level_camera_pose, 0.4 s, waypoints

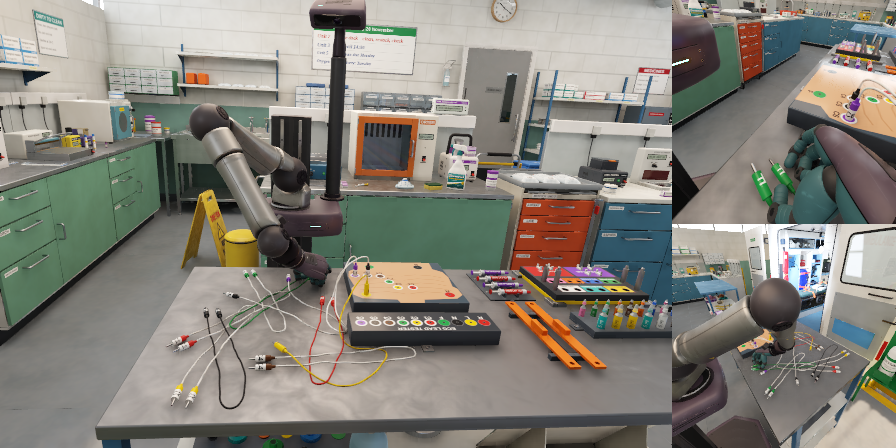R -47 507 1071, -9 85 52, 97 -4 23, 11, tips 17 28 107, 17 66 108, 6 43 74, -10 40 66, -22 39 60. Base. Camera 506, 1 30 95, 100 -5 0
R488627518491585552597496523011t500500500i500500500m500500500r500500500l500500500 B500500500

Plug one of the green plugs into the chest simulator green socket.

R488628518490585552597497524011t500499500
